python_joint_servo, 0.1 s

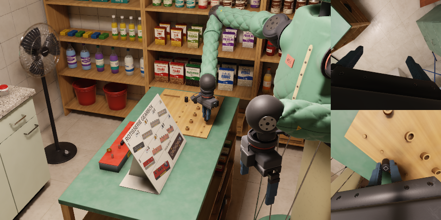R joints 43 86 -87 139 -128 66 43, 369 -401 66, 0 0 -100, 32 -95 0, 20. L joints 116 76 -105 102 98 -98 25, 694 581 487, 0 0 -100, 0 100 0, 110. Torso joints 889. Base. Camera 1138 1199 1135, -27 -82 -50, -94 33 -3
right.servo_j([0.755, 1.494, -1.522, 2.423, -2.238, 1.145, 0.752])
right.gripper.move(0.020)
left.servo_j([2.016, 1.326, -1.833, 1.774, 1.707, -1.713, 0.444])
left.gripper.move(0.110)
torso.move(0.889)
base.move(0.000, 0.000, 0.000)

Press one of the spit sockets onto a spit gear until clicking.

right.servo_j([0.810, 1.501, -1.459, 2.368, -2.106, 1.173, 0.639])
right.gripper.move(0.000)
left.servo_j([2.016, 1.324, -1.833, 1.771, 1.708, -1.712, 0.443])
